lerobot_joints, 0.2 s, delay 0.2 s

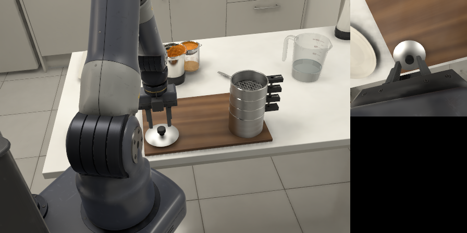R joints -23 46 107 -1 26 -14, 395 141 69, 0 -1 -100, 61 -79 0, 44. Torso joints 539. Base. Camera -249 -374 769, 63 45 -64, 54 -84 -6
{"j1.pos": -22.9, "j2.pos": 46.4, "j3.pos": 107.5, "j4.pos": -0.6, "j5.pos": 26.3, "j6.pos": -14.4, "grip.pos": 40, "t1.pos": 539.4, "forward.pos": 0.0, "left.pos": 0.0, "turn_left.pos": 0.0}

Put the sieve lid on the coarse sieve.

{"j1.pos": -22.9, "j2.pos": 46.9, "j3.pos": 107.4, "j4.pos": -0.5, "j5.pos": 25.9, "j6.pos": -14.5, "grip.pos": 33, "t1.pos": 539.3, "forward.pos": 0.0, "left.pos": 0.0, "turn_left.pos": 0.0}
